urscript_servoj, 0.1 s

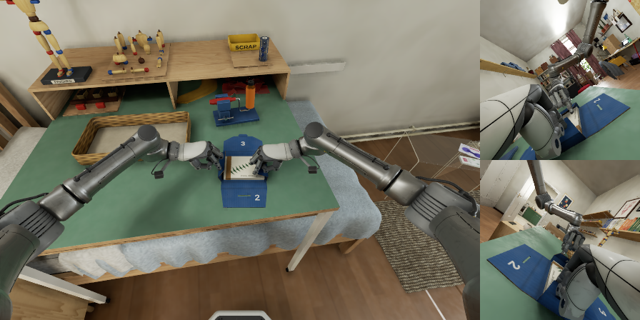R joints 42 39 -46 85 112 -53 -68, 614 -60 23, 0 45 -89, 0 89 45, 0, tips 23 48 87, 18 55 135, 6 48 80, -11 44 71. L joints 35 40 -38 89 118 -51 -71, 611 75 53, 5 -60 -80, -8 80 -60, 0, tips 22 -48 87, 19 -50 134, 6 -47 80, -11 -43 72. Torso joints 786. Base. Head 0 49. Camera 131 2 642, 66 0 -75, 0 -100 0
servoj([0.7266, 0.6726, -0.8111, 1.4918, 1.9571, -0.9200, -1.1829]) # right
rq_move(255) # right
set_thumb([0.023, 0.048, 0.087]) # right
set_index([0.018, 0.055, 0.135]) # right
set_middle([0.006, 0.048, 0.080]) # right
set_ring([-0.011, 0.044, 0.071]) # right
servoj([0.6096, 0.6994, -0.6603, 1.5563, 2.0582, -0.8863, -1.2356]) # left
rq_move(255) # left
set_thumb([0.022, -0.048, 0.087]) # left
set_index([0.019, -0.050, 0.134]) # left
set_middle([0.006, -0.047, 0.080]) # left
set_ring([-0.011, -0.043, 0.072]) # left
set_torso([0.786])
set_base([0.000, 0.000, 0.0000])
set_head([-0.0001, 0.8515])

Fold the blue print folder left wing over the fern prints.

servoj([0.7225, 0.6641, -0.8183, 1.4712, 1.9492, -0.9224, -1.1959]) # right
set_thumb([0.023, 0.048, 0.088]) # right
set_index([0.018, 0.048, 0.132]) # right
set_middle([0.006, 0.047, 0.080]) # right
set_ring([-0.011, 0.044, 0.072]) # right
servoj([0.6513, 0.6800, -0.7314, 1.5836, 1.9697, -0.8269, -1.1421]) # left
set_thumb([0.023, -0.048, 0.087]) # left
set_index([0.018, -0.052, 0.135]) # left
set_base([0.000, 0.000, -0.0004])
